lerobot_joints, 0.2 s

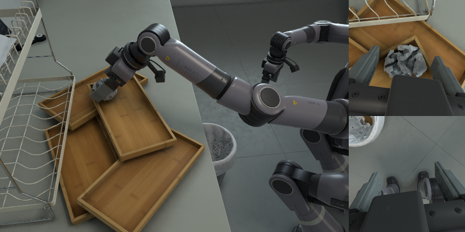R joints 69 21 -74 103 -108 101 -103, 398 -66 566, 0 0 -100, 0 -100 0, 94. L joints 111 46 -82 34 69 -72 12, 634 598 871, 62 31 -72, 45 -89 -1, 94. Torso joints 42. Camera 90 995 1391, 43 -56 -70, -79 -61 0
{"right_j1.pos": 68.8, "right_j2.pos": 20.8, "right_j3.pos": -74.5, "right_j4.pos": 102.7, "right_j5.pos": -108.0, "right_j6.pos": 101.4, "right_j7.pos": -102.6, "right_grip.pos": 100, "left_j1.pos": 111.1, "left_j2.pos": 46.2, "left_j3.pos": -82.2, "left_j4.pos": 34.2, "left_j5.pos": 68.9, "left_j6.pos": -72.3, "left_j7.pos": 12.2, "left_grip.pos": 99, "t1.pos": 41.6}

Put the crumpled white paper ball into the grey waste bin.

{"right_j1.pos": 68.8, "right_j2.pos": 20.8, "right_j3.pos": -74.5, "right_j4.pos": 102.7, "right_j5.pos": -108.0, "right_j6.pos": 101.4, "right_j7.pos": -102.6, "right_grip.pos": 100, "left_j1.pos": 111.1, "left_j2.pos": 46.1, "left_j3.pos": -82.0, "left_j4.pos": 33.9, "left_j5.pos": 69.0, "left_j6.pos": -72.3, "left_j7.pos": 12.1, "left_grip.pos": 57, "t1.pos": 41.6}
